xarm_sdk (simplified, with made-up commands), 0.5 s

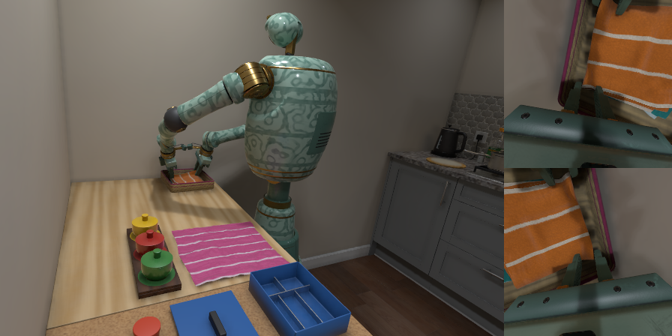R 483 31 41, 41 3 -91, 82 -44 36, 25. L 539 155 38, 23 -34 -91, -86 37 -35, 25. Base. Camera -599 1127 537, 53 -80 -28, -81 -58 10
right.set_servo_cartesian([482.9, 31.0, 41.4, 158.7, -11.8, 66.3])
right.set_gripper_position(191)
left.set_servo_cartesian([538.7, 154.6, 38.2, -158.7, -12.1, -118.1])
left.set_gripper_position(191)
base.move(0.0, 0.0, 0.0)

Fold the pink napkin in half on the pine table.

right.set_servo_cartesian([480.7, 31.9, 74.4, 158.1, -12.0, 66.4])
left.set_servo_cartesian([536.9, 155.0, 71.1, -158.7, -12.1, -118.0])
